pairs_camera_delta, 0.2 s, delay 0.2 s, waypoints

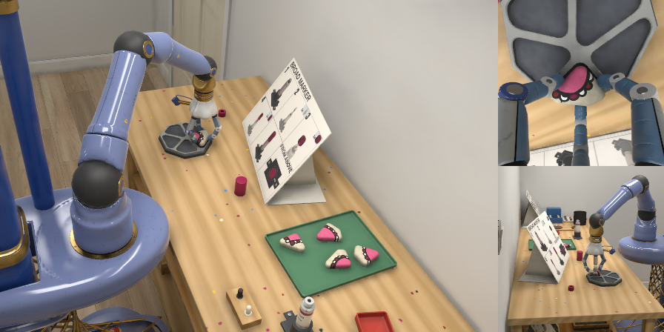R -157 -103 1691, -10 76 64, 65 -44 62, 46, tips 0 -34 146, 27 16 146, -24 13 146. Base. Camera 1053, 10 -76 -64

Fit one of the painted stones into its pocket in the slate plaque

position x=+0 y=+3 z=+1 rotation rx=+0.1 ry=+0.5 rz=+0.3 grip=-14 thumb thumb_x=+0 thumb_y=+8 thumb_z=-2 index index_x=-10 index_y=-4 index_z=-3 middle middle_x=+9 middle_y=-5 middle_z=-3 | base forward=+0 left=+0 turn_left=+0.0
